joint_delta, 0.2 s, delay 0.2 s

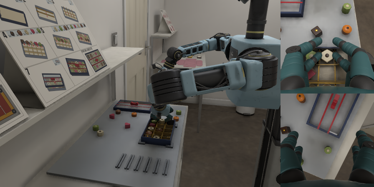R joints 105 86 -116 122 -101 56 -76, 462 -315 944, 38 18 -91, 42 -91 0, 112, tips 19 -66 131, 19 66 131, -19 66 131, -19 -66 131. L joints 84 27 -113 104 -84 22 -114, 396 -91 882, 0 -73 -69, -100 0 0, 20, tips 19 18 131, 19 -18 131, -19 -19 131, -19 19 131. Torso joints 710. Base. Camera 250 999 1364, 22 -92 -32, -97 -23 1

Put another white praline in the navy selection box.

Rt500500500i500500500m500500500r500500500 L501500499501499500501507t500506500i500494501m500506497r500494497 B500500500
